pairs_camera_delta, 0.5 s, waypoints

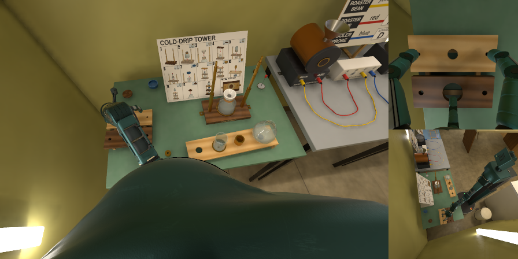R -311 -44 772, -4 15 99, 91 41 -2, 135, tips 0 -76 152, 65 38 153, -66 38 153. Base. Camera 1460, 0 -47 -88

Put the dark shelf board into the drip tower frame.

position x=+0 y=+25 z=+13 rotation rx=+0.0 ry=+0.0 rz=+0.0 grip=+1 index index_x=+0 index_y=+0 index_z=+0 middle middle_x=+0 middle_y=+0 middle_z=+0
